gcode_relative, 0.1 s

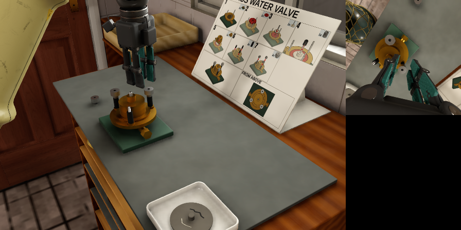R 732 -2 1027, 0 0 -100, 100 7 0, 31. Camera 196 -589 1405, 63 57 -53, 65 -76 -5

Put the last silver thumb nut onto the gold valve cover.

G91 G1 X-2.3 Y21.0 Z-1.9 A0.0 B-0.1 C11.4 S33.1
